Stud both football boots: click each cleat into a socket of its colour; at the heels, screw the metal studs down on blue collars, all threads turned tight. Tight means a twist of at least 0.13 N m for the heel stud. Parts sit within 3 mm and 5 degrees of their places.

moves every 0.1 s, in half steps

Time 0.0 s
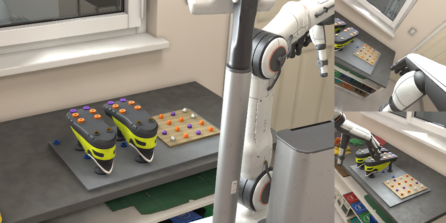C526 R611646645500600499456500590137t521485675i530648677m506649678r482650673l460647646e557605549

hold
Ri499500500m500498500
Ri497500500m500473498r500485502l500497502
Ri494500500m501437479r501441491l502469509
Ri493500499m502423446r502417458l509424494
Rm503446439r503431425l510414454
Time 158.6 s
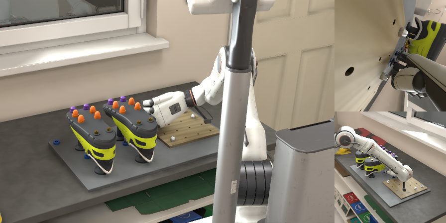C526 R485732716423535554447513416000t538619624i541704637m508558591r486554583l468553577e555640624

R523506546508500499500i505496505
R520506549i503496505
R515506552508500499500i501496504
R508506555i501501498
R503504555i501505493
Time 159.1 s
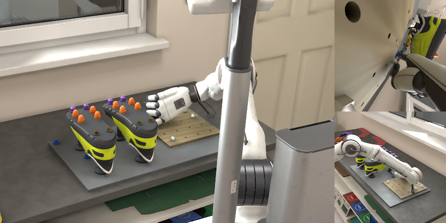C526 R488733729423535553448513416000t538619624i537705636m508558591r486554583l468553577e557652631

R499500553i503504493
R499498550i505501497
R498498544i506496505
R499500534507502498500i507493510
R499496524i507495507
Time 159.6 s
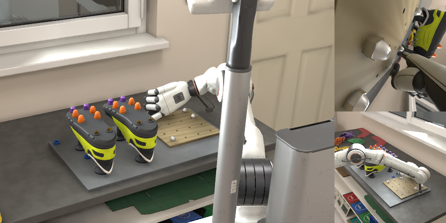C526 R488733740423535553448514416000t538619624i538707633m508558591r486554583l468553577e557664637

R500476513507502501500i508493509
R502456504506502502500i506491510
R503454500i501491510
R500466500i495501499
R500484500i494506494
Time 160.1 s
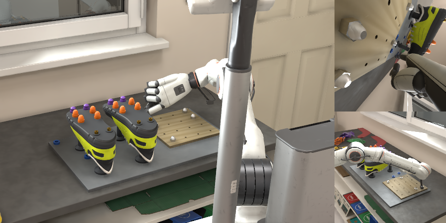C526 R488724742423533555447516417000t538619624i541699643m508558591r486554583l468553577e557662636

Ri496506493
Ri498503496
R498498499i499502497
R498496499501500498500i499501499
R492488501508498496500
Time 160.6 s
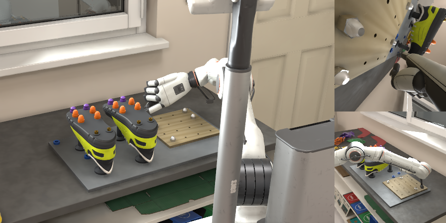C526 R488724742423533555447517417000t538619624i538704637m508558591r486554583l468553577e557661636

R484478505515496494500
R474466510523494490500
R467454513531494486500
R458442508534492486500
R449436501533490487500
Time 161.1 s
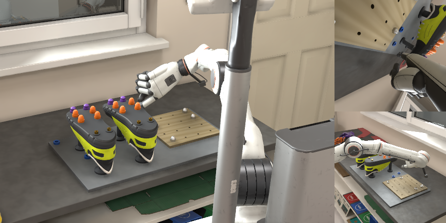C526 R479712745423526557456543421000t538619624i538704638m508558591r486554583l468553577e552656633

R441428494531488489500
R434422484529486489500
R429420470523484493500
R430424460518484496500
R432428454516484499500
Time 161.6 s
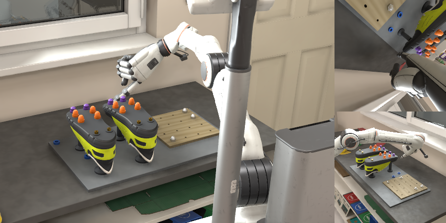C526 R460692739416519551470563428000t538619624i538704638m508558591r486554583l468553577e544647627

R434434448513482500500
R434444438504480501500
R433454430499480502500
R435462424497480500500
R436462420496478499500
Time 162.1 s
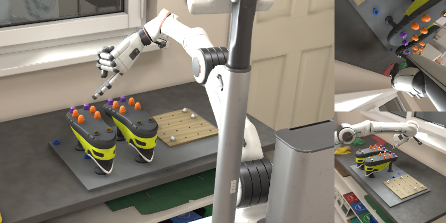C526 R443679722409518538482565426000t538619624i538704638m508558591r486554583l468553577e538641621

R440466418496478499500
R441470416496478499500
R442478412495476496500
R442484412496476495500
R445490411498476493500
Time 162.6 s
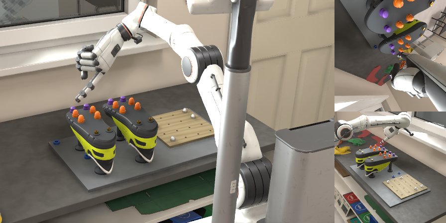C526 R424673696404522517501563422000t538619624i538704638m508558591r486554583l468553577e531639616

R447494408498476493500
R449508409501474488500
R450526411507474485500
R452538412509474482500
R456544413512474481500
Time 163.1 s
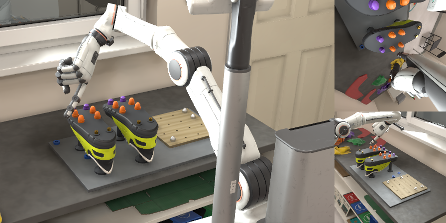C526 R410679671406535496527564428000t538619624i538704638m508558591r486554583l468553577e521639610

R460548418515472481500
R466552423516472479500
R474554429518472481500
R480552438519472482500
R486550446519472482500
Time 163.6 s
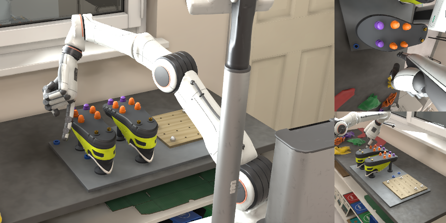C526 R402695652417552480554568450000t538619624i538704638m508558591r486554583l468553577e511640604

R490550451519472482500
R493548457521472483500
R497544462521472483500
R501540466519472485500
R503538470518470486500
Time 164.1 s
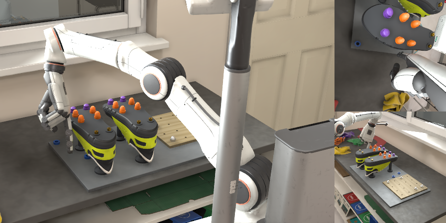C526 R402708641432568471574565481000t538619624i538704638m508558591r486554583l468553577e503643598

R505536471518468486500
R508534473517468485500
R510532475517468485500
R510530477515470487500
R512526479514468485500
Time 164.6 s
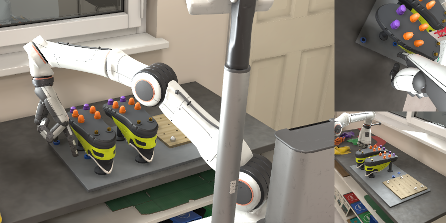C526 R404718634452580464582555514000t538619624i538704638m508558591r486554583l468553577e498645593

R513524480514468485500
R512524481514468485500
R512522481512468484500
R514520483511468483500
R515518484511468483500
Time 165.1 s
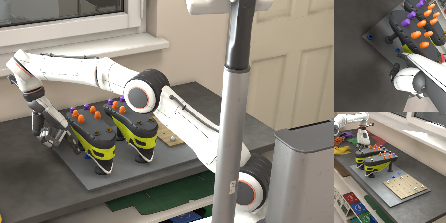C526 R409725629476589462580540545000t538619624i538704638m508558591r486554583l468553577e493648588

R515516484511468483500
R516516482509466482500
R518516484508468481500
R519516485508468481500
R521514486506468479500
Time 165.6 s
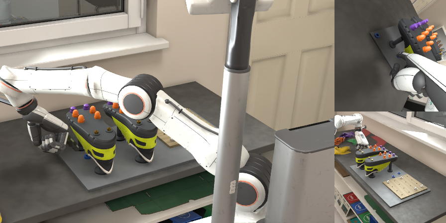C526 R414730625503594466567523571000t538619624i538704638m508558591r486554583l468553577e490650582

R524512486504470478500
R529516485500470477500
R534518483497470475500
R537516485494474475500
R538516487493478477500
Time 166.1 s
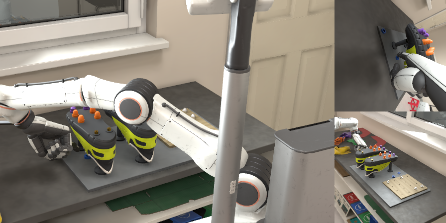C526 R423734622530590468551513585000t538619624i538704638m508558591r486554583l468553577e487651578

R534512489494482482500
R526508490494488488500
R515502497496494492500
hold
hold
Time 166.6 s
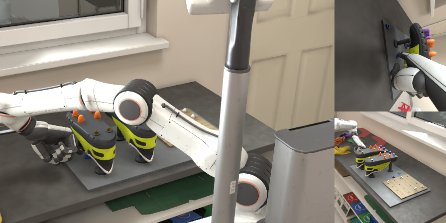C526 R429736621543585468544512589000t538619624i538704638m508558591r486554583l468553577e487652577

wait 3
R504498498
hold
hold
R503498500
hold
R504498501
R512496504502500501500
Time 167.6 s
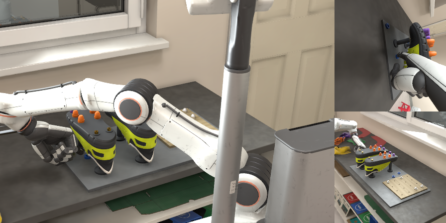C526 R429736621542585468544511589000t538619624i538704638m508558591r486554583l468553577e487651577

R523496510
R528496509
R528500507
R520510500
R511520496
